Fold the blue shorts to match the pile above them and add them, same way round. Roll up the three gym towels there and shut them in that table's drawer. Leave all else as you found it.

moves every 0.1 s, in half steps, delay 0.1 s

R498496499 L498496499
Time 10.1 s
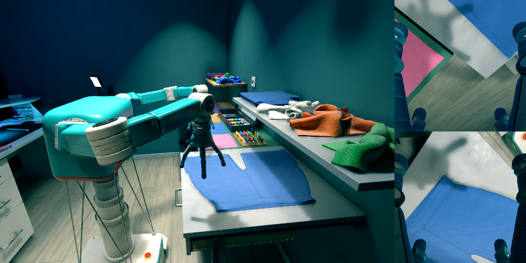C519 R501585407500600500498500600126t500427623i572500623m500572623r428500623e447542359 L503593534500600500501500400126t500573623i573500623m500427623r427500623e456551589

L501484498497496492500
L504462495491492481500
R497498501 L507448494489488473500
L508444493489488471500
L510444493489488471500
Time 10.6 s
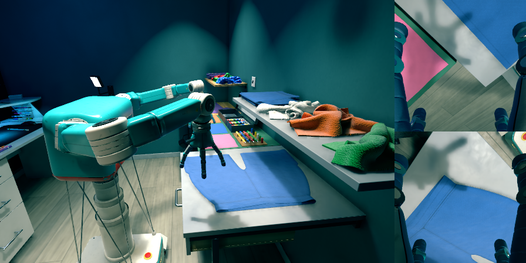C519 R501585407500600500498500600126t500427623i572500623m500572623r428500623e447541359 L504585533516599495507493400126t500573623i573500623m500427623r427500623e454548592

L510446493488488470500
L508448493488486470500
L508446493489486471500
L510446493489488473500
L510446493489488473500
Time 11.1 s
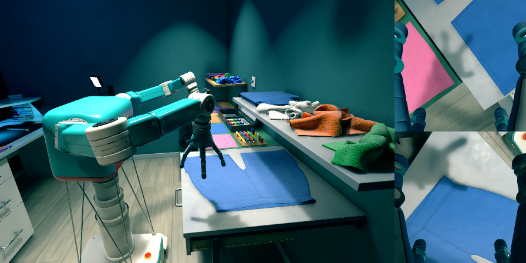C519 R501585407500600500498500600126t500427623i572500623m500572623r428500623e447542359 L508571531543589488516479403126t500573623i573500623m500427623r427500623e450544597

L508446493489488471500
L509446491488488470500
L508448493489488471500
L510448493489488471500
L510448493489488471500
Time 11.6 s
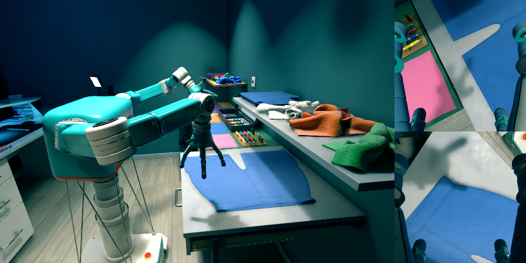C519 R501585407500600500498500600126t500427623i572500623m500572623r428500623e447542359 L511557529567572485519464409126t500573623i573500623m500427623r427500623e447541599

L509448491489488473500
L509446491487488472500
L509448491489488471500
L510448493489486471500
L511448492489486471500
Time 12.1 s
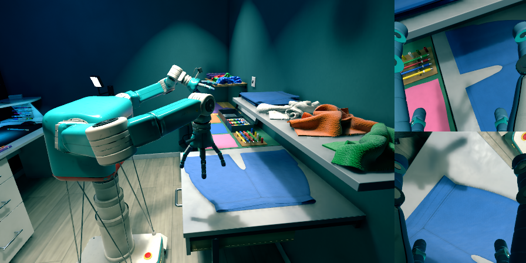C519 R501585407500600500498500600126t500427623i572500623m500572623r428500623e447542359 L515542526586550488517449416126t500573623i573500623m500427623r427500623e447539599

L511448492489488471500
L509448491489488471500
L509448491488488470500
L511448492488488470500e511494481
L511450492489488471500e511492481
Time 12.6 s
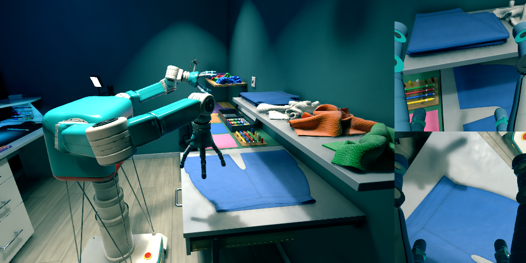C519 R501585407500600500498500600126t500427623i572500623m500572623r428500623e447542359 L518528524597523495511436424126t500573623i573500623m500427623r427500623e450538595

L511448492489486471500
L507460494492490479500
hold
L497494501499500497500
hold
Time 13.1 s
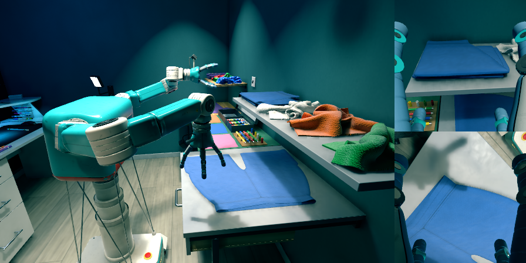C519 R501585407500600500498500600126t500427623i572500623m500572623r428500623e447542359 L521519523600505502505429429126t500573623i573500623m500427623r427500623e453537590

hold
hold
hold
L497496501
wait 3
Li502500499r498500499
Li508500496r492500496
Li514500492r486500492
Li519500488r481500488
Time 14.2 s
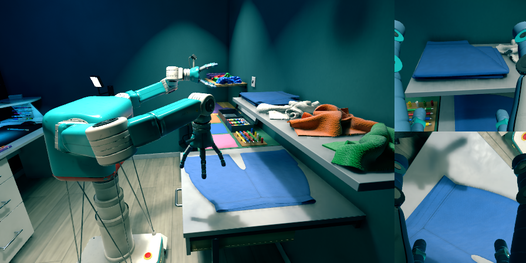C519 R501585407500600500498500600126t500427623i572500623m500572623r428500623e447542359 L521518523600505501505429429126t500573623i577500621m500427623r423500621e453537590

Li514500491r486500491
Li510500493r490500493
Li505500496r495500496
Li503500497r497500497
hold
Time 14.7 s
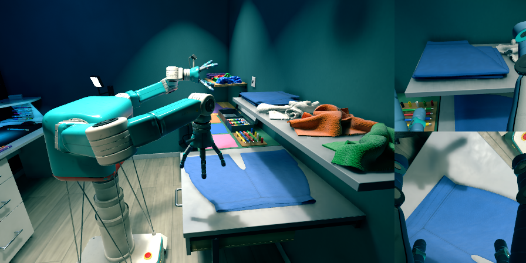C519 R501585407500600500498500600126t500427623i572500623m500572623r428500623e447542359 L521518523600505501505429429126t500573623i595500610m500427623r405500610e453537590

Ri502500499r498500499
Ri509500496r491500496
Ri512500494r488500494
Ri520500487r480500487
hold
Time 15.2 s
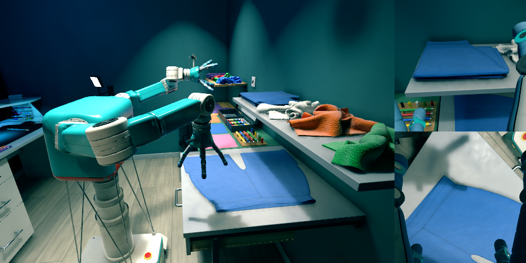C519 R501585407500600500498500600126t500427623i582500619m500572623r418500619e447542359 L521518523600505501505429429126t500573623i596500608m500427623r404500608e453537590

hold
Ri506500496r494500496
hold
Rt500501500m500499500 Lt500499500m500501500
R502500501500508500500t500509500m500491500 L492508498497496507500t500491500m500509500
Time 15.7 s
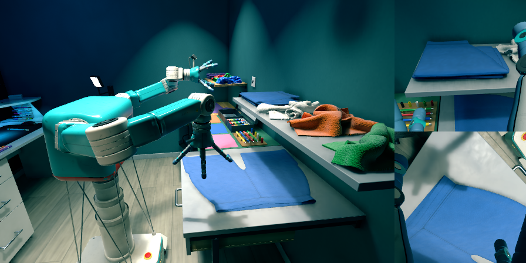C519 R501585407500600500498500600126t500427623i596500609m500572623r404500609e447542359 L521518523600505501505429429126t500573623i596500608m500427623r404500608e453537590

R505508503500520500500t500512500m500488500 L482528496492490518500t500488500m500512500
R508512502500526500500t500511500m500489500 L477540493488488525500t500489500m500511500
R510514502500528500500t500508499m500490499 L474542494487486527500t500492500m500511500
R509512504500530500500t500506500m500490500 L474542494487486527500t500494500m500511500e510494478
R510514502500530500500t500505500m500489500 L476544495487486527500t500495500m500511500e504486486
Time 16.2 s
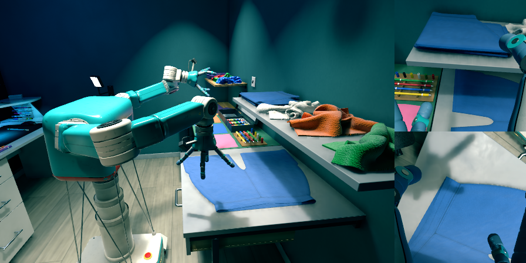C519 R503588408500600500519500598101t500442623i595500610m500557623r405500610e449543361 L516528522596525510525426438101t500558624i596500608m500443624r404500608e455538586

R508514502498528499500t500506500m500488500 L476542495487486527500t500495500m500511500e501482487
R508514502498528499500t500507500m500489500 L476544495487486527500t500494500m500511500e501482489
R510512502501528498500t500508500m500489500 L476542495487488527500t500492500m500511500e500484491
R509512504501530498500t500508500m500488500 L476542495487488527500t500492500m500512500e500486491
R507514503500530500500t500507500m500488500 L476544495487486527500t500492500m500512500e501488489
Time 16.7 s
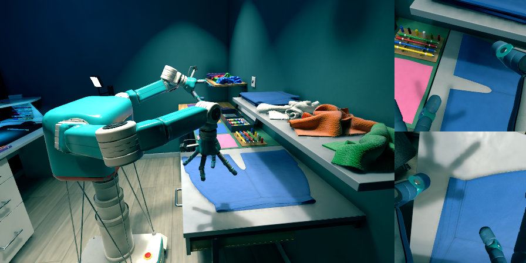C519 R506593409501600500545500589074t500453623i595500610m500540623r405500610e450544362 L509542521585550516551429451075t500548624i596500608m500460624r404500608e456533583

R510512502500528500500t500507500m500493500 L478544496487486527500t500493500m500507500e500488491
R510512502500528500500t500512500m500494500 L476544495487486527500t500489499m500506499e499488493
R510512502500528500500t500512500m500496500 L476544495486486529500t500488500m500504500e499488493
R509514504500528500500t500501499m500496499 L478542496486488529500t500498499m500504499e499494497
R509512504500528500500t500508497i500500499m500484495r500500499 L478544496487488527500t500492497i499500501m500516495r501500501e498494499
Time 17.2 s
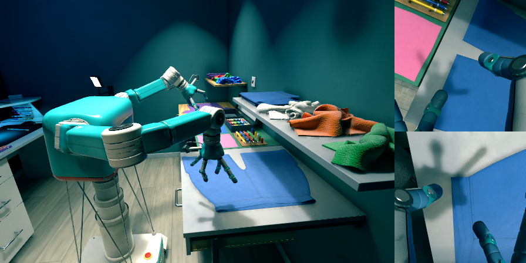C519 R509597409500600500568500573049t500468623i595500610m500529623r405500610e452546364 L503555520566572519574441467049t500533623i596500608m500470623r404500608e455530581

R508512502500528500500t500505500i501500499m500499500r499500499 L477544498487486527500t500495500i501500500m500501500r499500500e498494499
R508512502500530500500t500509499i501500499m500491497r499500499 L476542495487486527500t500490498i500500501m500510496r500500501e498494499
R510514502500530500500t500516494i499500500m500481490r501500500 L476542495487488527500t500482494i496500503m500521490r504500503e502506501
R509514504501528498500t500499501i503500497m500506502r497500497 L478544496485488526500t500501501i499500501m500494502r501500501e505518503
R510512502499528497500i503500497m500512504r497500497 L478546496487486527500i501500499r499500499
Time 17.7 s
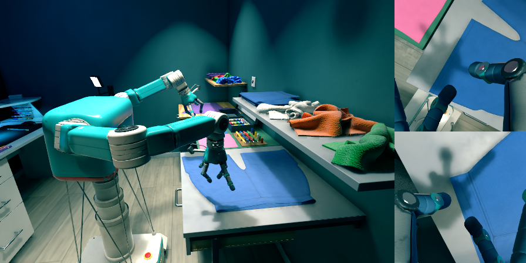C519 R512602410500600500586500552018t500481619i592500612m500512617r408500612e454548367 L497569519543589516590459483016t500518619i594500611m500489617r406500611e455529580

R508512502498528499500i505500496r495500496 L478544496487486527500
R508514502500528500500 L478544496487488527500
R509512504500528500500i502500498r498500498 L477544498488488525500
R510512502500528500500i502500498r498500498 L478544496488486525500
R510512502500528500500i502500498r498500498 L478544496487486527500
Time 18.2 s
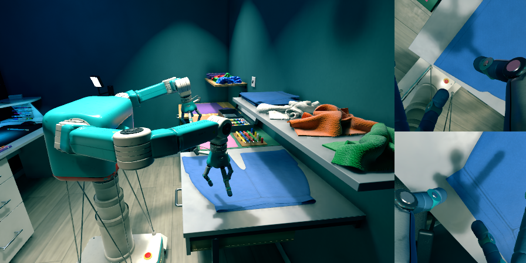C519 R515606411500600500596500527042t500472623i594500611m500528623r406500611e456551369 L490582518518598508598482499043t500528623i595500610m500472623r405500610e457537581

R508516502500526500500 L479550497488488525500
R507520503500520500500 L478556499489490519500
R506526501500512500500i503500497r497500497 L480566500495494511500
R504532500i503500497r497500497 L485576500498498504500
R504536500501502498500 L483582499
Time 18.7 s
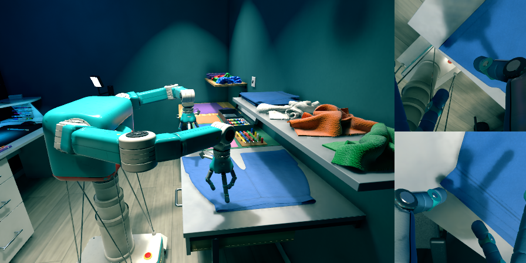C519 R518612411500600500600500509043t500472623i594500611m500528623r406500611e458554371 L485599517500600501600500509043t500528623i595500610m500472623r405500610e458547584

R506536501e504512506 L485582500
R504536502 L485582500
R504536500 L484582501
R503526499 L487560500
R500508500 L494524499
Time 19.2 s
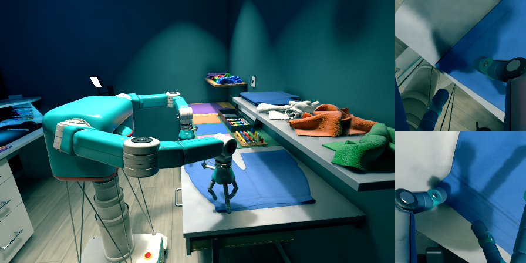C519 R520623411500600500600500508043t500472623i594500611m500528623r406500611e459559373 L481622517499600501600501509043t500528623i595500610m500472623r405500610e458560585

hold
hold
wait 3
R497494501
L498496499
hold
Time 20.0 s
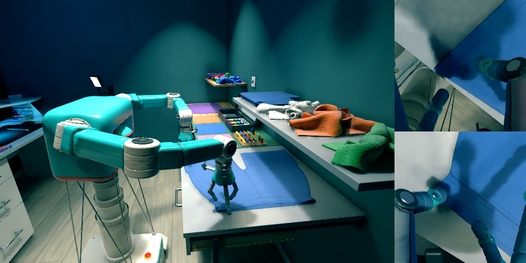C519 R519624411500600500600500508043t500472623i594500611m500528623r406500611e459559373 L481623517500600500600500509043t500528623i595500610m500472623r405500610e458562585

hold
R498498499 L498498499
R500508500 L500510500
R503520499 L499520502
R505526498499500502500 L499526502
R504522497 L500524500
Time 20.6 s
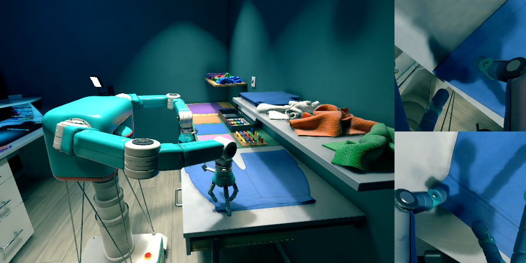C519 R520626411500600500600500508043t500472623i594500611m500528623r406500611e459561374 L481626517500600501600500509043t500528623i595500610m500472623r405500610e458563585

R500512500 L499514502
hold
R500498500
L498496499
hold
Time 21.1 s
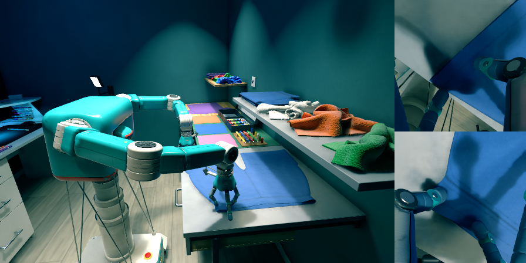C519 R521629411499600500600501508043t500472623i594500611m500528623r406500611e460563375 L481630517500600500600500509043t500528623i595500610m500472623r405500610e458565585

hold
R498500499 L498500499
R498502499 L498502499
R498504499 L497504501
R497504501 L499504502
R497504501 L500504500
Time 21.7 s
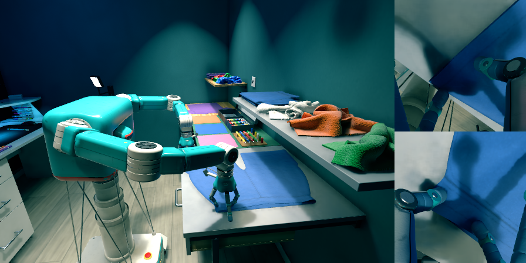C519 R521631411499600500600501508043t500472623i594500611m500528623r406500611e460563375 L481631517500600500600500509043t500528623i595500610m500472623r405500610e458566585

R498502499 L498502499
R498502499 L498502499
R498504499 L498504499
R498504499 L498504499
Rm500501501 L498504499
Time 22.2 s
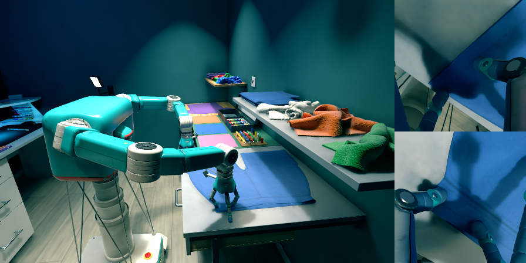C519 R521632411500600500600500508042t500472623i594500611m500528623r406500611e460564375 L481632517500600500600500509043t500528623i595500610m500472623r405500610e458567584

R498504499
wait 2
Rt500505500i502500498m500496501r498500498 Lt500496501m500505500
hold
Rt500505500m500496500 Lt500496500m500505500
Rt500505500m500495500 Lt500495500m500505500
R496506500t500505500m500495500 L496504500499502502500t500495500m500505500
Rt500505500m500495500 Lt500495500m500505500
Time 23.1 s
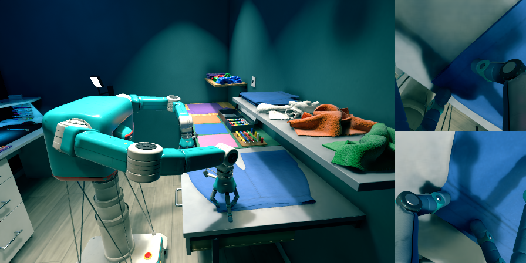C519 R521632411500600500600500508034t500477623i593500611m500525623r407500611e460564375 L482632517501600500600499509034t500524623i595500610m500477623r405500610e458567584

Rt500505500m500495500 Lt500495500m500505500
R496504498t500505500m500495500 Lt500499500m500506500
Rt500505500m500495500 L495504502m500506500
Rt500506500m500495500 Lm500506500
Rt500506500m500494500 Lm500506500
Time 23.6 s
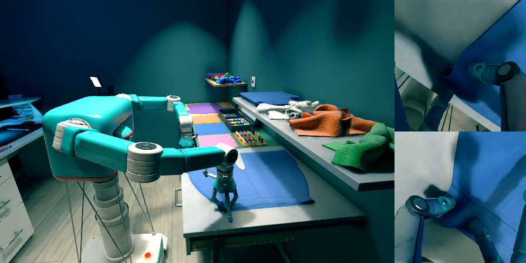C519 R521632411500600500600500508023t500484624i593500611m500521623r407500611e460564375 L482632517501600500600499508024t500521624i595500610m500483624r405500610e458567585

Rt500506500m500494500 Lm500506499
Rt500506500m500496500 Lm500507499
R496506498t500506499m500500499 Lm500507499
Rt500507499
Rt500506499 Lm500506500
